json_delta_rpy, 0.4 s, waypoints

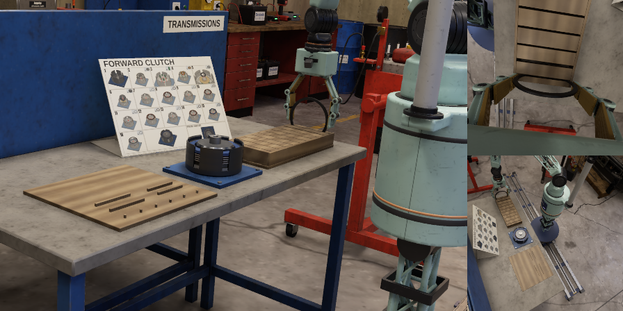R 538 -293 66, 0 0 -100, 100 0 0, 145. Camera -522 1673 535, 55 -79 -27, -81 -59 8

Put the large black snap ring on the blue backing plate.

{"arm": {"position": {"x": -0.3, "y": 1.3, "z": 58.8}, "grip": 0.78}}
